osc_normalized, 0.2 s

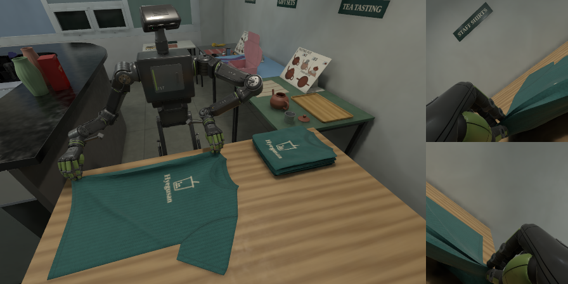R 469 -455 872, 64 0 -77, 77 0 64, 1, tips 15 36 125, 21 50 126, 4 53 127, -12 47 121, -28 49 109. L 471 150 872, 65 0 -76, -76 0 -65, 2, tips 16 -38 124, 22 -56 127, 3 -54 127, -13 -48 122, -28 -49 109. Base. Camera 1151 -17 1488, -76 18 -63, 26 97 -3

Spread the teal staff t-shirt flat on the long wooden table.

[0.000, 0.000, 0.000, 0.000, 0.000, 0.000, 1.00, 0.000, 0.000, 0.000, 0.000, 0.000, 0.000, 0.000, 0.000, 0.000, 0.000, 0.000, 0.000, 0.000, 0.000, 0.000, 0.000, 0.000, 0.000, 0.000, 0.000, 0.000, 1.00, 0.000, 0.000, 0.000, 0.000, 0.000, 0.000, 0.000, 0.000, 0.000, 0.000, 0.000, 0.000, 0.000, 0.000, 0.000, 0.000, 0.000, 0.000]
